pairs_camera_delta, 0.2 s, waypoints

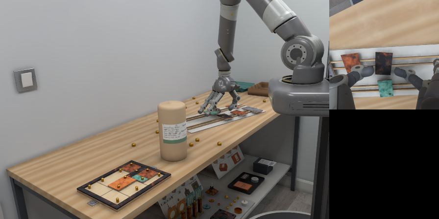R 302 6 1566, 6 96 27, -90 17 -41, 48, tips 0 -37 158, 30 124 157, 0 35 160, -30 125 157. Base. Camera 510, -5 -96 -28

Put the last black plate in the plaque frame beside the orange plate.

position x=+0 y=+2 z=+0 rotation rx=+0.3 ry=+0.1 rz=+0.0 grip=+1 thumb thumb_x=+0 thumb_y=+0 thumb_z=+0 index index_x=+0 index_y=+0 index_z=+0 middle middle_x=+0 middle_y=+1 middle_z=+0 ring ring_x=+0 ring_y=+0 ring_z=+0 | base forward=+0 left=+0 turn_left=+0.0
